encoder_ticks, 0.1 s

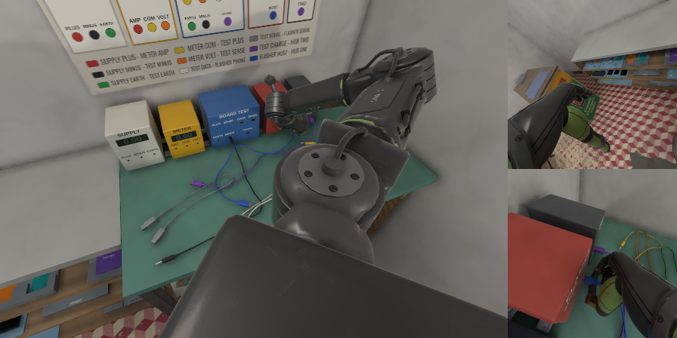R joints 88 107 -120 96 -137 70 -24, 198 -724 28, 32 -27 -91, -73 -68 -6, 4, tips 16 34 105, 18 60 108, 6 46 63, -10 43 56, -22 42 51. L joints 110 96 -85 141 82 -81 46, 329 327 259, 0 0 -100, -100 0 0, 96, tips 15 12 123, 21 -106 124, 4 -106 125, -13 -107 122, -28 -104 102. Torso joints 460. Base. Head -67 50. Camera 47 -70 575, 26 -60 -76, -92 -39 0
3047,3263,679,3141,489,2842,1778,4,16,34,105,18,60,108,6,46,63,-10,43,56,-22,42,51,3294,3140,1080,3657,2976,1129,2574,96,15,12,123,21,-106,124,4,-106,125,-13,-107,122,-28,-104,102,460,0,0,2048,1288,2611

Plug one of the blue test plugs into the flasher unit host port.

3050,3249,681,3124,495,2836,1773,0,21,52,96,23,40,94,6,46,63,-11,43,55,-21,42,51,3293,3137,1079,3656,2974,1129,2576,96,15,12,123,21,-106,124,4,-106,125,-13,-107,122,-28,-104,102,460,0,0,2048,1288,2611
